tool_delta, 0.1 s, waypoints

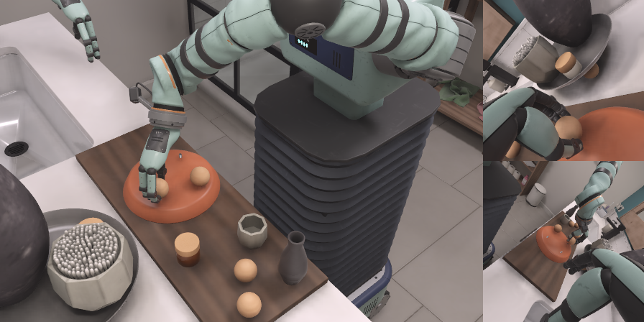R -318 499 893, 0 100 0, 55 0 -83, 81, tips 13 -10 103, 18 89 104, 3 90 105. L -149 623 608, 0 100 0, 23 0 97, 30, tips 13 -19 104, 18 -61 105, 3 -62 105. Base. Camera 696, 0 68 74, 100 0 0

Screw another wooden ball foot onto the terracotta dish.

R500500500500499499500t500500500 L500500502500500501486t502479494i499514496m500507498 B501499500
